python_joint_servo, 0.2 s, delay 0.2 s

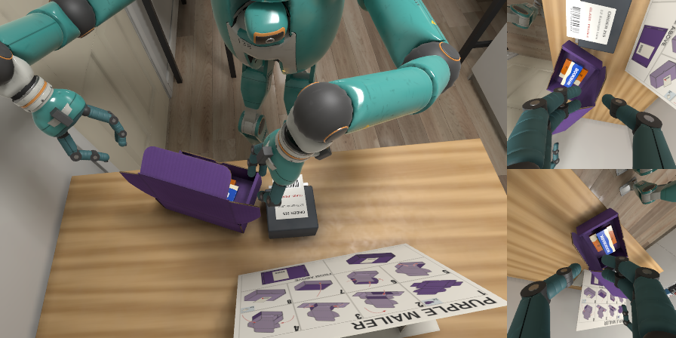R joints 92 49 -35 63 93 -104 -119, 603 -180 264, 0 42 -91, -90 40 19, 29, tips 0 -24 145, 12 23 147, -12 22 146. L joints 92 52 -43 75 93 -95 -107, 592 143 259, 10 -37 -93, 88 46 -9, 30, tips 0 24 145, 12 -23 146, -12 -23 147. Torso joints 449. Base. Camera 809 241 789, -40 -20 -89, -30 95 -8
right.servo_j([1.601, 0.856, -0.615, 1.093, 1.617, -1.810, -2.072])
right.gripper.move(0.029)
right.move_thumb(0.000, -0.024, 0.145)
right.move_index(0.012, 0.023, 0.147)
right.move_middle(-0.012, 0.022, 0.146)
left.servo_j([1.614, 0.903, -0.742, 1.318, 1.627, -1.666, -1.872])
left.gripper.move(0.030)
left.move_thumb(0.000, 0.024, 0.145)
left.move_index(0.012, -0.023, 0.146)
left.move_middle(-0.012, -0.023, 0.147)
torso.move(0.449)
base.move(0.000, 0.000, 0.000)

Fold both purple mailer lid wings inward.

right.servo_j([1.628, 0.822, -0.684, 1.057, 1.505, -1.797, -2.524])
right.move_middle(-0.012, 0.023, 0.146)
left.servo_j([1.604, 0.870, -0.789, 1.306, 1.541, -1.643, -2.153])
